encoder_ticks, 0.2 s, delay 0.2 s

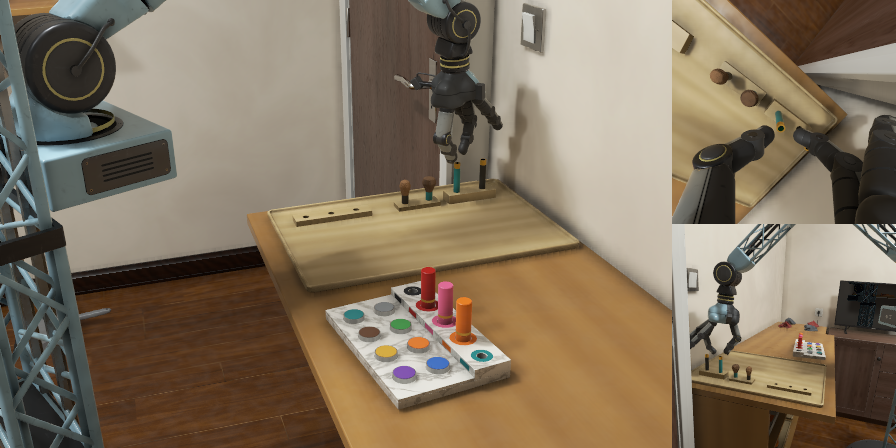R joints 3 52 -6 85 11 38 -29, 848 -89 124, 10 2 -99, 97 23 10, 25, tips 0 -25 175, 30 118 163, 0 23 178, -30 124 157. Torso joints 610. Camera -374 -1220 690, 56 72 -41, 78 -63 -4
2084,2638,1977,3016,2177,2482,1721,25,0,-25,175,30,118,163,0,23,178,-30,124,157,610

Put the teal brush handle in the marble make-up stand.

2084,2660,1979,3016,2174,2459,1717,25,0,-25,175,30,124,158,0,23,178,-30,125,157,610
